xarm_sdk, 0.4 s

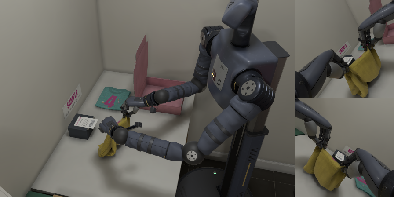R 519 -161 180, 45 -8 -89, 83 -34 45, 0, tips 12 40 124, 22 52 126, 3 55 126, -13 47 122, -28 49 109. L 607 -73 181, 8 -45 -89, -35 83 -44, 0, tips 18 -42 124, 22 -55 127, 2 -47 124, -13 -47 122, -28 -49 109. Base. Camera 639 1026 1264, -15 -76 -63, -98 19 0
right.set_servo_cartesian([519.5, -161.1, 180.5, 153.4, -5.1, 70.3])
right.set_gripper_position(0)
right.move_thumb(12.3, 39.5, 123.7)
right.move_index(22.3, 51.8, 126.2)
right.move_middle(2.6, 55.2, 126.5)
right.move_ring(-12.9, 47.4, 121.7)
right.move_little(-28.0, 48.5, 109.4)
left.set_servo_cartesian([606.7, -73.3, 181.2, -153.6, -5.1, -159.8])
left.set_gripper_position(0)
left.move_thumb(17.8, -42.3, 123.5)
left.move_index(21.7, -54.5, 126.9)
left.move_middle(2.5, -46.8, 123.6)
left.move_ring(-12.8, -46.9, 122.0)
left.move_little(-27.9, -49.2, 109.1)
base.move(0.0, 0.0, 0.0)

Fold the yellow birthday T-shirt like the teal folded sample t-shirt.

right.set_servo_cartesian([480.9, -122.4, 153.1, 152.3, -4.8, 70.4])
right.move_thumb(21.2, 79.2, 101.1)
right.move_index(18.2, 26.7, 113.1)
right.move_middle(5.0, 41.6, 118.5)
right.move_ring(-12.8, 47.0, 121.5)
right.move_little(-27.9, 48.5, 109.4)
left.set_servo_cartesian([569.0, -34.4, 153.9, -152.1, -4.9, -159.8])
left.move_thumb(21.4, -78.7, 101.1)
left.move_index(18.3, -25.4, 112.9)
left.move_middle(4.7, -40.0, 119.2)
left.move_ring(-12.8, -46.8, 121.9)
left.move_little(-27.8, -49.2, 109.1)
base.move(-0.1, 0.0, 0.0)
